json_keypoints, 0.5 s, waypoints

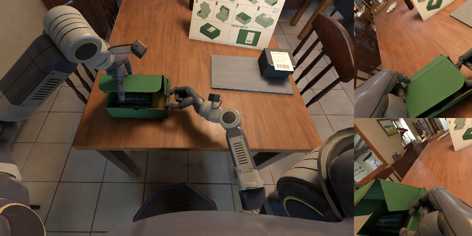R 462 -38 835, 15 94 -29, 99 -16 2, 17, tips 21 22 124, 19 66 124, 6 44 72, -10 41 64, -21 40 58. L 464 93 943, -13 3 -99, -97 18 13, 73, tips 15 12 123, 15 -107 123, 6 -43 74, -10 -40 66, -21 -39 60. Base. Head -9 60. Camera 95 -10 1338, 49 -8 -87, -16 -99 0
{"right": {"points": [443.7, -151.2, 870.0, 443.8, -35.0, 834.6, 480.7, -40.8, 835.2], "thumb": [20.7, 22.2, 124.1], "index": [18.5, 65.5, 124.5], "middle": [6.0, 43.6, 72.4], "ring": [-9.9, 40.9, 64.1], "little": [-21.3, 39.5, 58.1]}, "left": {"points": [478.9, 89.8, 1062.3, 418.8, 101.2, 949.2, 508.9, 84.4, 937.4], "thumb": [14.8, 12.4, 122.6], "index": [15.0, -107.0, 123.2], "middle": [6.5, -43.2, 74.5], "ring": [-9.7, -40.0, 65.8], "little": [-21.3, -39.0, 59.5]}, "base": [0.0, 0.0, 0.000], "head": [-0.160, 1.052]}

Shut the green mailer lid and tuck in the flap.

{"right": {"points": [444.6, -152.2, 860.8, 439.7, -35.9, 823.6, 485.9, -43.3, 823.6], "thumb": [15.1, 18.0, 124.5], "index": [15.5, 75.7, 125.9], "middle": [6.0, 43.6, 71.8], "ring": [-9.9, 40.9, 63.4], "little": [-20.6, 39.5, 57.5]}, "left": {"points": [516.5, 83.2, 1016.8, 442.0, 96.5, 913.1, 528.1, 80.5, 889.0], "thumb": [14.8, 12.5, 122.5], "index": [15.1, -103.2, 124.7], "middle": [6.6, -43.2, 74.5], "ring": [-9.7, -40.1, 65.0], "little": [-20.9, -38.8, 58.9]}, "base": [0.0, 0.1, 0.000]}
